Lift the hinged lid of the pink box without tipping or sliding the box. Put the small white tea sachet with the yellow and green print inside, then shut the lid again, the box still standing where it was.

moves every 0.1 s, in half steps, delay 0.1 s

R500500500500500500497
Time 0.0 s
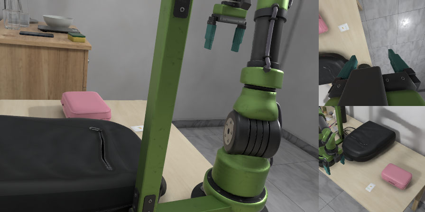C521 R557528468500600500593500537094e555479391

R485508504500500503500
R461518512497500510492
R436530519494500515500
R418540526495500519495
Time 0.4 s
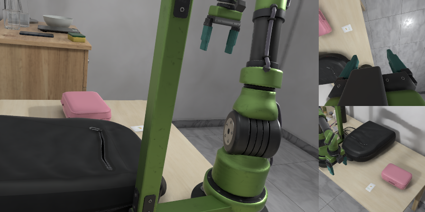C521 R551531470495600499593505537086e555480392

R410546527494500522500
R407546527494500522495
R408546526494500522500
R408548526494500525495
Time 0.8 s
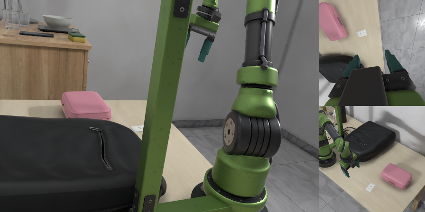C521 R531540476480598494591521537076e553483401

R410550525494500525500
R410550525494500525496
R409552523494500525500
R410554522492500526496
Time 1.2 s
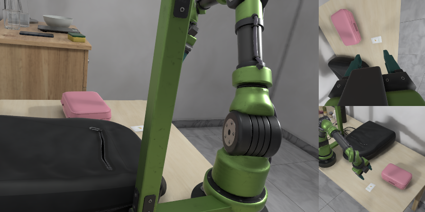C521 R511551481463592489585539535067e550489411

R415554521494500528500
R415556521494502528496
R417560517492502529500
R417562514493500531500
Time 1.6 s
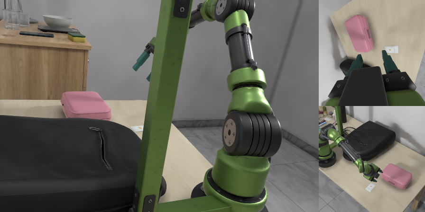C521 R492564485445582483576557532059e547497421

R423566512493500533500
R426570509493500533496
R434572506492502532500
R442572500490502533500
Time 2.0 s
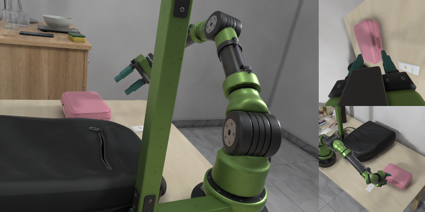C521 R475578487427565479560575528055e545510432

R458560498492500529500
R476544496496500521500
R490524497499502511500
R497510500
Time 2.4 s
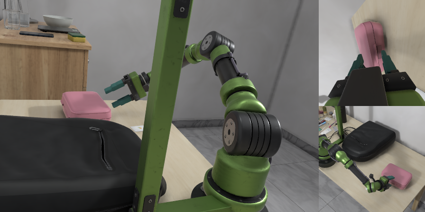C521 R468590487417550476545586523055e546524439

hold
hold
R485504491
R472506484
R472500484
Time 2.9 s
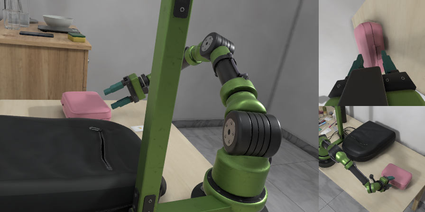C521 R466591486416549476544587523055e546524440

R481492492502498499500
R489486496504500495500
R495480496505502491500
R494470495512502483500
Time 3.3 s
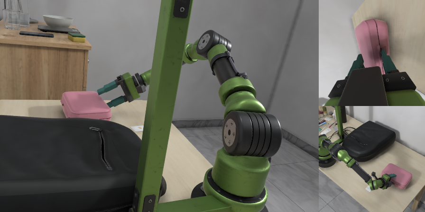C521 R462590484417551477546585524055e543522438

R491460495517504476500
R488454494519506472500
R484454492521506471500
R479456489521504471500
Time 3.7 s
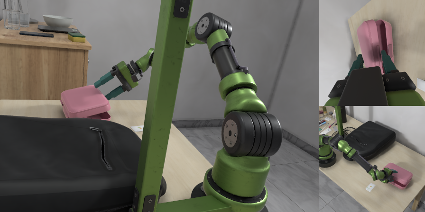C521 R460582483426566486560574531055e539510431

R476460486521504471500
R472460487522504470500
R471462485522504470500
R466466483521504471500
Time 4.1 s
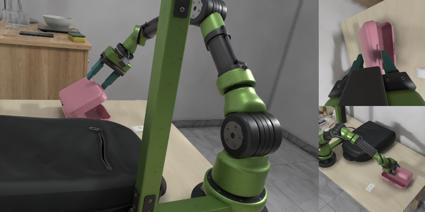C521 R455573480443582500575553539055e529501419

R465468481522502473500
R464470480523502472500
R461474480523502472500
R457480478523502472500
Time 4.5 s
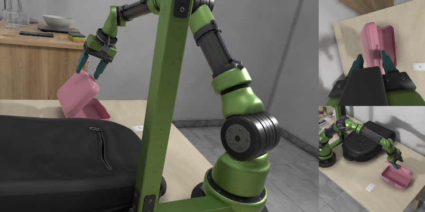C521 R447565476462591516585528545055e519498409

R457484478522502473500
R457490478521500471500
R458494479522500473500
R459498476516500482500
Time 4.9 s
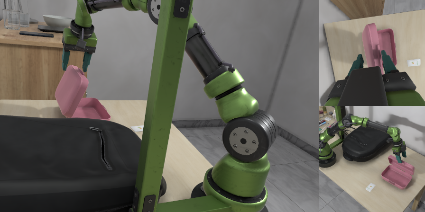C521 R438561471482593532589502546055e506503401

R459504476509500495500
R460512481500500510500
R462518481494498518500
R472516487492500519500
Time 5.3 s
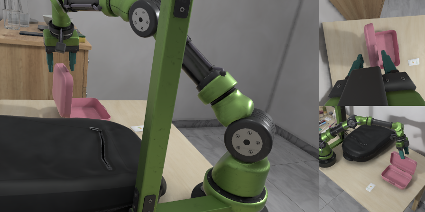C521 R430562467488591539589492546055e499508398

R481512489493500513500
R491506495496500508500
hold
hold
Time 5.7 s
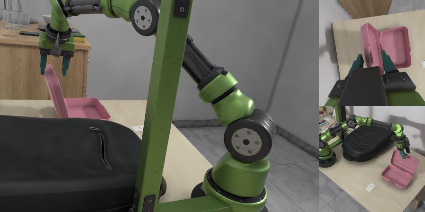C521 R424565464477591534589505546055e500507398

R503474498497498500500
R512450496495498496503
R544452504492500493500
R577470514489500493507
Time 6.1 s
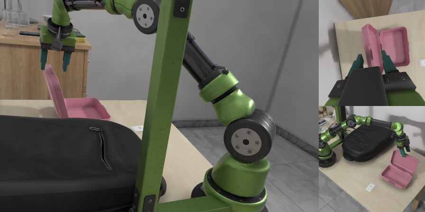C521 R426560463477592532588505547055e501506399

R593488519488500491500
R598506518488500491507
R598518515488500491500
R597524513488500491505
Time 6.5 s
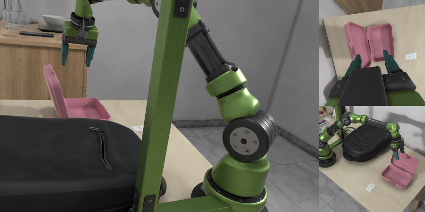C521 R444557467483595525589504546066e511498400

R595528512489500493500
R594532510489500493505
R593538509488500491500
R590542508488502491505
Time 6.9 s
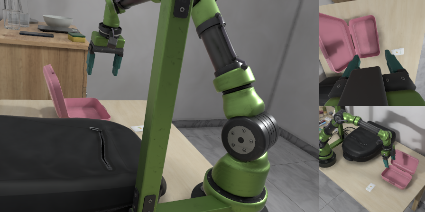C521 R465563469488598517589503546076e521492400

R589546507491500492500
R588548505491500492505
R584554503489500493500
R578562503489500493504
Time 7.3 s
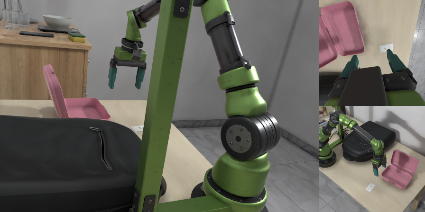C521 R482571471493599510589502546086e527490402

R567570501491500492500
R554570498491500492500
R534558499494500495500
R514540499496500498500
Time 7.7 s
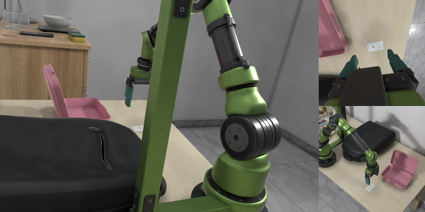C521 R500587471499600502589500546090e528492408

R504520499
hold
hold
hold
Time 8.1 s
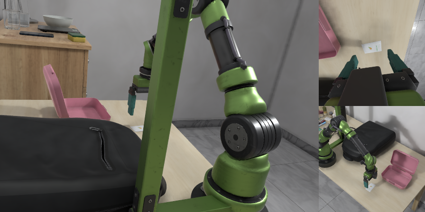C521 R502592471500600500589500546090e528494410

hold
R500526500
R500552503500498500500
R500564500
R500558500
R500542500
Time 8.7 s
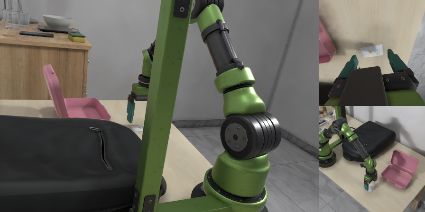C521 R502600471500600500589500546090e526497414

R500526500
R500512500
hold
hold
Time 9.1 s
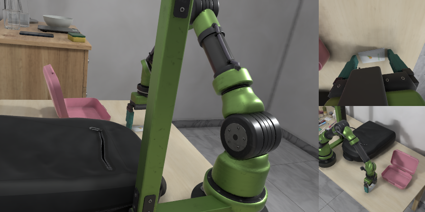C521 R502608471500600500589500546090e525500416

R500502500500500500460
R500502500500500500460
R500502500500500500460
hold
R500502500500500500463
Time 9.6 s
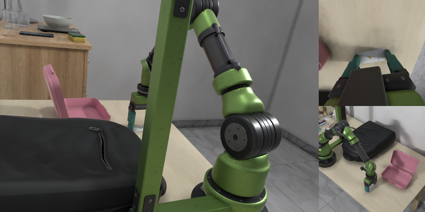C521 R502608471500600500589500546070e525500416

R500502500
hold
R499502498500500500497
hold
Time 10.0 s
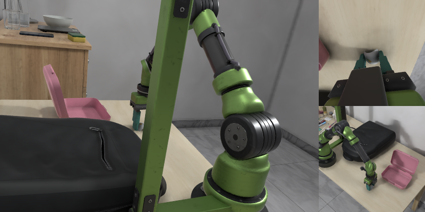C521 R502608471500600500589500546038e525500416

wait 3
R499480498
R497458500500500500503
R493440501
R490434500
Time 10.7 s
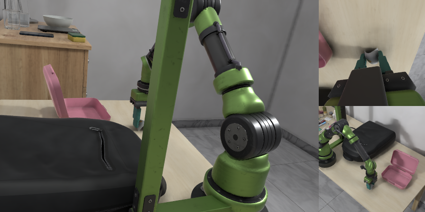C521 R501603471500600500589500546038e526498414

R487448500
R490468500
R494486499500500500497
hold
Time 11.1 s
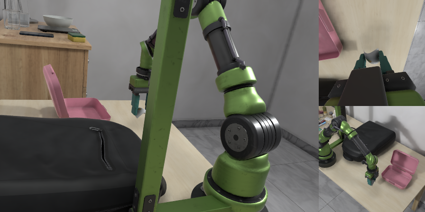C521 R499592471500600500589500546041e527495410

R500500500500500500509
hold
hold
hold
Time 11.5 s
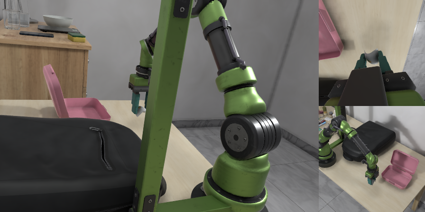C521 R499592471500600500589500546038e527494410

hold
hold
hold
R473496498
R445492497
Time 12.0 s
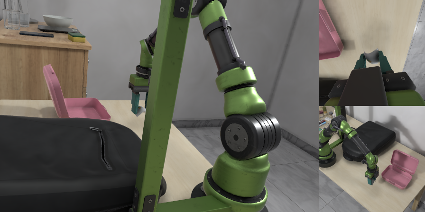C521 R498592471500600500589500546040e527494410

R421490496
R409490495
R401492493
R401496493
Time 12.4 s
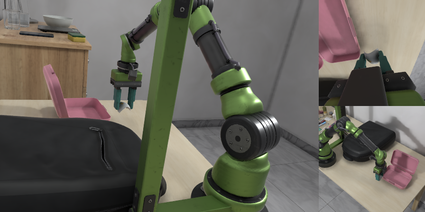C521 R481590470500600500589500546040e520498410

R402502495
R405510495
R419534494
R438556495
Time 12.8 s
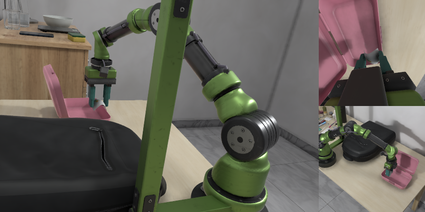C521 R460591469500600500589500546040e509509412

R464562500
R486556501
R498542501
R503526500500500500538
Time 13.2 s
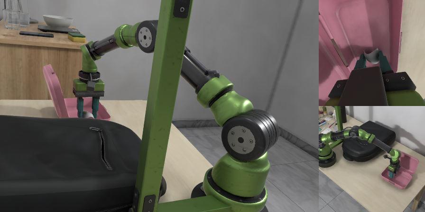C521 R453604468500600500589500546040e503519415

R500512500
hold
hold
hold
hold
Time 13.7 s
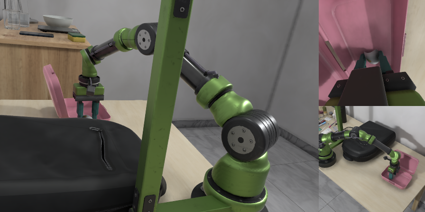C521 R453606468500600500589500546040e502521415

hold
hold
hold
hold
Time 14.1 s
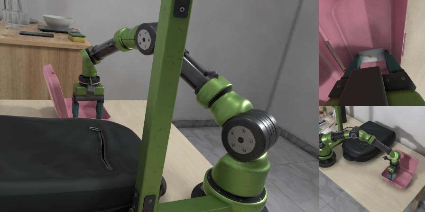C521 R453606468500600500589500546077e502521415

hold
hold
R500470500501500502500
R500436500502500503497
R496410501502500506500
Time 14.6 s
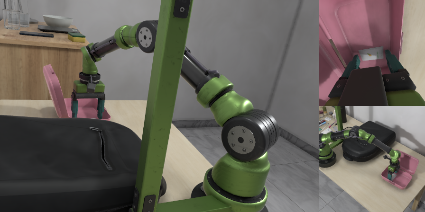C521 R453601468499600501589500546078e503519415

R493400501503500508500
R487396500506502511492
R479396496508502514486
R468398495509502515500
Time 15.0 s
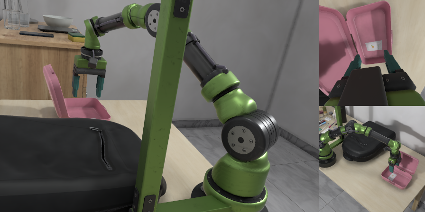C521 R451580468492600505589505546062e507509411

R457402493511502517491
R440412488513502520500
R425428482512502521495
R414468481510502520500
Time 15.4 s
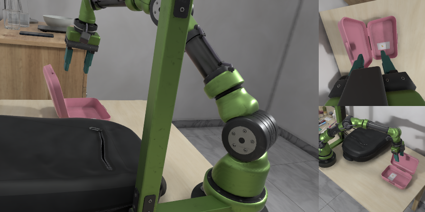C521 R440559466478597514588513545047e509503406

R413512479509500515500
R433546486506500508500
R461566495502500503500
R480560500
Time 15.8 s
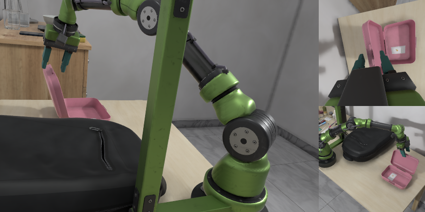C521 R424563463470594519587518545047e503508404

R491542502
R497520502
hold
hold
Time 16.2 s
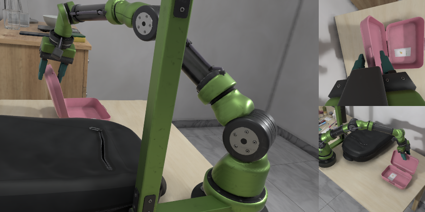C521 R422571463470593519587519546047e501511405

hold
R509494505498500504500
R520488510498500507500e516478498
R528484513493500511500
R531484517488500514500
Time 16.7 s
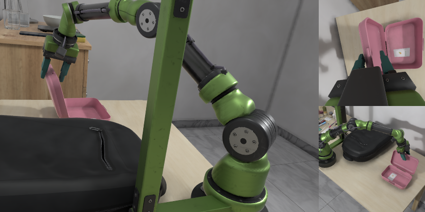C521 R424569464467593518586522545047e503509405

R539486520486500518500
R546488523483498521500
R548492526484498522500
R549498527484498522500
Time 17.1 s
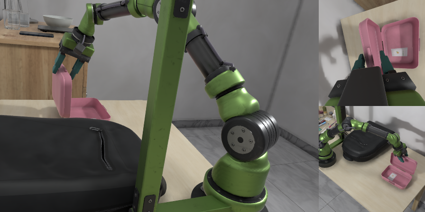C521 R432566468455589509582537543047e513503409

R550504525483498524500
R548508526481498525500
R547514524481496525500
R547524524483496524500
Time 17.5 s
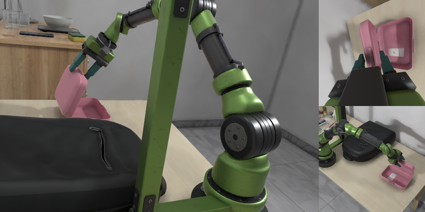C521 R443567474440580497573556538047e525501417

R547532524485496519500
R544536524486496518500
R540542522488498517500
R536546517487498515500
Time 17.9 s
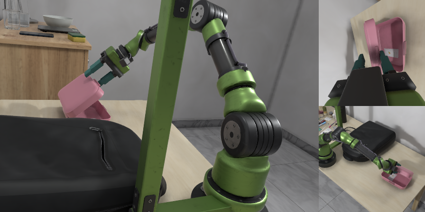C521 R453573479428568487562572533047e534506426

R528546513490496513500
R523542513491496512500
R516536508493498511500
R513532507496500508500
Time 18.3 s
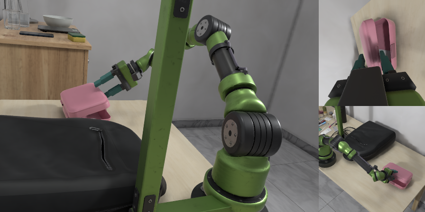C521 R460583482422559480553580528047e540515434

R508526504495500506500
R504520502495500506500
R501518502496500508500
R502514503496500508500
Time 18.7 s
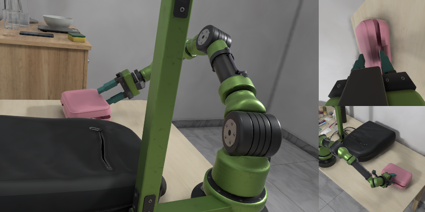C521 R462589483419553477548584525047e542520437

R504512502496500508500
R503510500496500508500
hold
R500502500
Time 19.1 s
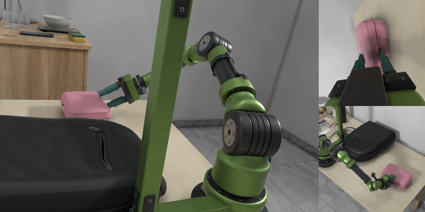C521 R462591484415547476543588522047e544525440

hold
hold
R519496508500500500504
R541490516500500500523
R557474524
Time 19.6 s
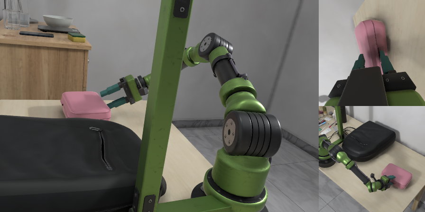C521 R464591484415547476542588522047e545525440

R560456524500500500540
R553444519500500500539
R543442512500500500530
R528454506
